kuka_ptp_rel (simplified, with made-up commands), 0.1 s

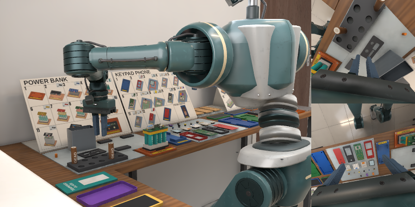R joints 89 43 -75 125 -82 102 -98, 347 -140 217, 0 0 -100, 0 100 0, 110. L joints 90 59 -103 103 88 -77 -23, 450 298 81, 0 -1 -100, 91 41 -1, 20. Torso joints 348. Base. Camera -625 949 402, 75 -64 -17, -65 -76 -2

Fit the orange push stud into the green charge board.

R: PTP_REL {A1 -0.03, A2 -0.05, A3 -0.04, A4 -0.01, A5 -0.05, A6 -0.02, A7 0.03}
L: PTP_REL {A1 -0.95, A2 -0.21, A3 -0.03, A4 -4.66, A5 0.43, A6 0.80, A7 -1.27}
